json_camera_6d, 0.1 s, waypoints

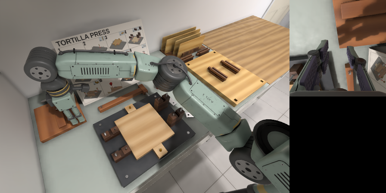R -271 72 554, -3 63 77, -43 -71 56, 38. Base. Camera 1444, 3 -63 -78
{"arm": {"position": [-0.271, 0.072, 0.554], "rotation": [-0.903, 0.318, -0.289, -0.429, -0.707, 0.562], "gripper": 0.038}, "base": [0.000, 0.000, 0.000]}

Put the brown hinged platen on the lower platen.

{"arm": {"position": [-0.270, 0.071, 0.554], "rotation": [-0.907, 0.310, -0.286, -0.421, -0.708, 0.568], "gripper": 0.038}, "base": [-0.014, 0.058, -0.053]}
